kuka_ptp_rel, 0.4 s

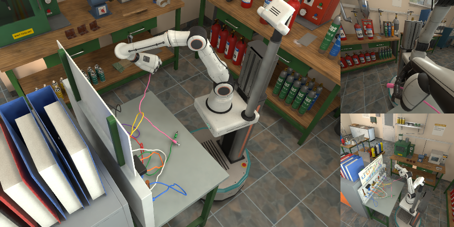R joints 28 25 86 -146 -142 70, 386 -325 260, -26 -42 -87, -85 52 1, 0, tips 25 56 155, 27 75 158, 9 64 89, -15 62 79, -31 59 72. Torso joints 540. Base. Camera 831 952 1409, -26 -58 -77, -92 39 1

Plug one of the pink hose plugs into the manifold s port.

PTP_REL {A1 3.92, A2 2.32, A3 -8.11, A4 -5.13, A5 -2.08, A6 -9.65}
